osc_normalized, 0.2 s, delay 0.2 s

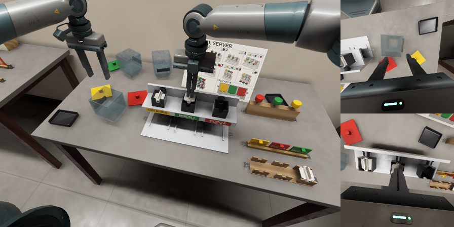R 619 63 213, 1 0 -100, 0 -100 0, 2. L 620 451 233, 0 0 -100, -1 100 0, 66. Base. Camera 133 22 640, 64 16 -75, 24 -97 0

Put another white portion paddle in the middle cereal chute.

[0.001, -0.001, -0.049, 0.000, 0.000, 0.000, 0.99, 0.000, 0.000, 0.000, 0.000, 0.000, 0.000, -0.04, 0.000, 0.000, 0.000]
